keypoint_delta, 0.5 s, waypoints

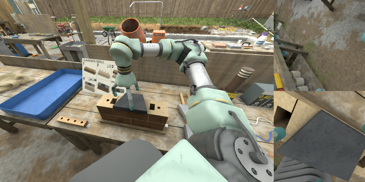R -50 346 350, 1 100 0, 98 -1 -20, 138, tips 0 -67 146, 71 41 147, -71 41 147. L -668 207 -102, -76 57 31, 54 29 79, 142, tips 0 82 146, 71 -41 147, -71 -41 147. Base. Head -33 41. Camera 1373, 0 66 75, 100 0 0

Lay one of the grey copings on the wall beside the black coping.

R500486500496500501505500499t500501501i500500500m500500500 L500500500500500500500500500t500501500i499501500m500500500 B500500500 E500500
